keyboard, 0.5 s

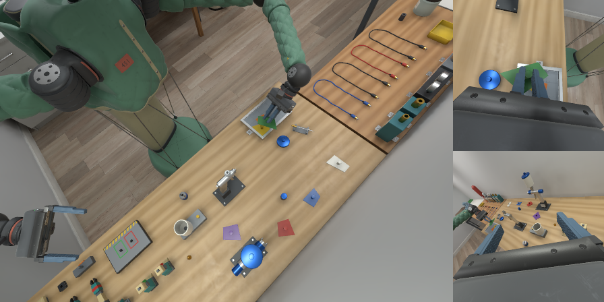R -477 561 20, 94 33 -5, -14 27 -95, 110. L 79 807 492, -56 72 -42, -60 1 80, 14. Base. Camera 911, -11 91 39, 99 12 0

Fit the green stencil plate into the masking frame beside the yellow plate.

L> d17 f2 w34 e21 x14
